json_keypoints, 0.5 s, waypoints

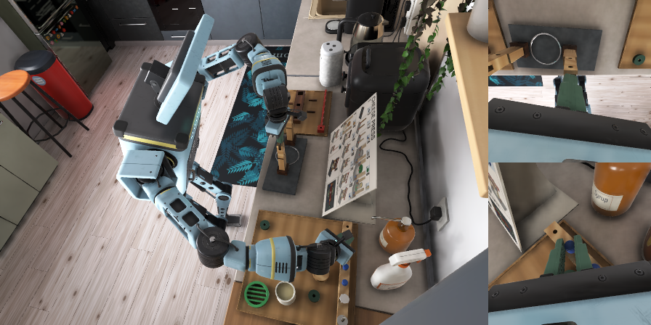R 701 -346 978, 49 58 -65, 77 -64 0, 16. L 467 -37 1136, 0 -1 -100, -34 -94 1, 0. Base. Camera 570 -752 2028, -21 55 -81, 98 12 -17
{"right": {"points": [641.7, -416.2, 1055.8, 686.8, -334.7, 978.0, 714.4, -357.8, 978.1]}, "left": {"points": [467.5, -36.4, 1256.1, 463.9, -46.8, 1136.1, 470.6, -27.9, 1136.0]}, "base": [0.0, 0.0, 0.000]}

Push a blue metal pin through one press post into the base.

{"right": {"points": [640.0, -414.6, 1105.6, 691.4, -339.1, 1027.1, 706.7, -352.0, 1027.3]}, "left": {"points": [467.6, -36.3, 1256.1, 463.9, -46.8, 1136.2, 470.7, -27.7, 1136.1]}, "base": [-0.3, -0.3, 0.000]}
